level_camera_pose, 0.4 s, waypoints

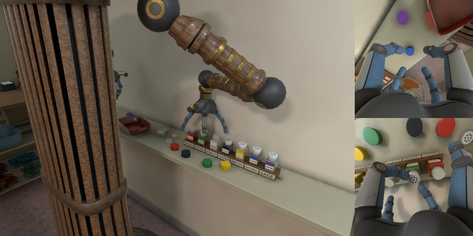R 146 557 1168, 0 100 1, 9 -1 100, 38, tips 0 -28 162, 116 0 177, 0 29 163, -116 0 177. L -443 496 1570, 1 100 0, 77 0 -64, 75, tips 0 47 179, 47 0 179, 0 -47 179, -47 0 179. Base. Camera 1531, 0 39 92, 100 -1 0
R536639542500600501509499600038t500500500i500500500m500500500r500500500 L389624643501600500577500436075t500500500i500500500m500500500r500500500 B500500500

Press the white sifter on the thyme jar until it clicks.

R536639542500600501509499600039t500499501i522500487r475500485
